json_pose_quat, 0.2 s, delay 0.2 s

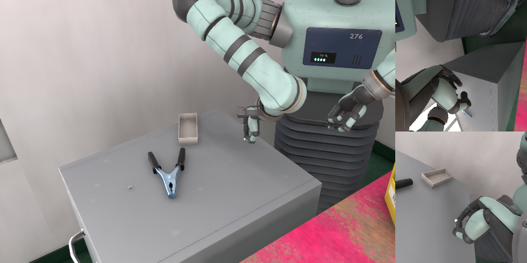R 439 -201 48, 12 -16 -98, -92 -40 -5, 0, tips 15 31 90, 16 44 91, 5 33 55. L 449 -9 108, 64 -45 -63, 76 48 43, 7, tips 14 -25 90, 15 -54 92, 5 -37 62. Camera 1146 -91 570, -78 -26 -57, -29 96 -5
{"right": {"position": [0.439, -0.201, 0.048], "rotation": [0.032, 0.830, -0.549, 0.095], "gripper": 0.000, "thumb": [0.015, 0.031, 0.090], "index": [0.016, 0.044, 0.091], "middle": [0.005, 0.033, 0.055]}, "left": {"position": [0.449, -0.009, 0.108], "rotation": [0.433, 0.508, 0.745, -0.008], "gripper": 0.007, "thumb": [0.014, -0.025, 0.090], "index": [0.015, -0.054, 0.092], "middle": [0.005, -0.037, 0.062]}}

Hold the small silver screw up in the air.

{"right": {"position": [0.437, -0.198, 0.016], "rotation": [0.041, 0.900, -0.423, 0.094], "thumb": [0.015, 0.032, 0.089], "index": [0.016, 0.042, 0.090], "middle": [0.005, 0.034, 0.054]}, "left": {"gripper": 0.008, "index": [0.014, -0.054, 0.092]}}
